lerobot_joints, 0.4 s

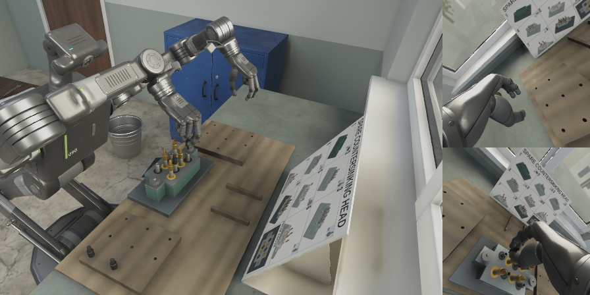R joints 146 10 -93 91 -91 90 -98, 524 41 147, 4 -4 -100, 100 -4 4, 5, tips 15 36 124, 24 54 125, 6 58 126, -10 43 56, -22 42 51. L joints 144 61 -92 92 91 -87 29, 564 347 164, 0 0 -100, -100 4 0, 37, tips 15 -21 124, 24 -72 125, 6 -73 125, -10 -40 66, -21 -39 60. Torso joints 106. Base. Camera 875 -550 633, -31 74 -60, 91 42 5
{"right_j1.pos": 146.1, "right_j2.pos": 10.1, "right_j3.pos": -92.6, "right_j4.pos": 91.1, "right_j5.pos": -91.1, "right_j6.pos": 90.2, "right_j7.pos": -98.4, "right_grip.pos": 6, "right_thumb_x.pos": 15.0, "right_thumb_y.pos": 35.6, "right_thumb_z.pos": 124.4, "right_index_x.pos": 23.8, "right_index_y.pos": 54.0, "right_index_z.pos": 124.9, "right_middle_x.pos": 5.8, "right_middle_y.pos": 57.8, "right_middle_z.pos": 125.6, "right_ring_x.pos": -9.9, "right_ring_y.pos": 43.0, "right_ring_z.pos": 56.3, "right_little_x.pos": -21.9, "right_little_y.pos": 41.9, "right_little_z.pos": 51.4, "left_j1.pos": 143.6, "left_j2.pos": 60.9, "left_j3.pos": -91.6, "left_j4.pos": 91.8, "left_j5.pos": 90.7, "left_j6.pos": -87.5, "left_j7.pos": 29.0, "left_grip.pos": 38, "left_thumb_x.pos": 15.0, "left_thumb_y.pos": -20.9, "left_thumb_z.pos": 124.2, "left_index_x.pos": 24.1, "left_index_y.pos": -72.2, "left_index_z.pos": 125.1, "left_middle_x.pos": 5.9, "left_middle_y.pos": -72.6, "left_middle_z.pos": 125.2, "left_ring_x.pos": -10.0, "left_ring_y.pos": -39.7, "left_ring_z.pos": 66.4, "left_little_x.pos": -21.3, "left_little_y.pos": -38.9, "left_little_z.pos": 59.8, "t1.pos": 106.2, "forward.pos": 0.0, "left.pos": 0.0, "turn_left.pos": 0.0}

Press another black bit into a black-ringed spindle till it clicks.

{"right_j1.pos": 145.6, "right_j2.pos": 10.1, "right_j3.pos": -93.2, "right_j4.pos": 92.4, "right_j5.pos": -92.1, "right_j6.pos": 89.7, "right_j7.pos": -97.2, "right_grip.pos": 0, "right_thumb_x.pos": 14.8, "right_thumb_y.pos": 43.4, "right_thumb_z.pos": 122.4, "right_index_x.pos": 22.7, "right_index_y.pos": 51.8, "right_index_z.pos": 124.3, "right_middle_x.pos": 5.7, "right_middle_y.pos": 52.6, "right_middle_z.pos": 123.2, "right_ring_x.pos": -10.0, "right_ring_y.pos": 43.2, "right_ring_z.pos": 56.2, "right_little_x.pos": -21.5, "right_little_y.pos": 41.9, "right_little_z.pos": 51.3, "left_j1.pos": 143.6, "left_j2.pos": 60.9, "left_j3.pos": -91.6, "left_j4.pos": 91.8, "left_j5.pos": 90.7, "left_j6.pos": -87.5, "left_j7.pos": 29.0, "left_grip.pos": 38, "left_thumb_x.pos": 15.6, "left_thumb_y.pos": -21.0, "left_thumb_z.pos": 124.2, "left_index_x.pos": 24.3, "left_index_y.pos": -72.3, "left_index_z.pos": 125.8, "left_middle_x.pos": 5.3, "left_middle_y.pos": -71.9, "left_middle_z.pos": 125.5, "left_ring_x.pos": -10.0, "left_ring_y.pos": -39.4, "left_ring_z.pos": 65.9, "left_little_x.pos": -20.9, "left_little_y.pos": -39.2, "left_little_z.pos": 59.1, "t1.pos": 106.3, "forward.pos": 0.0, "left.pos": -0.1, "turn_left.pos": 0.0}
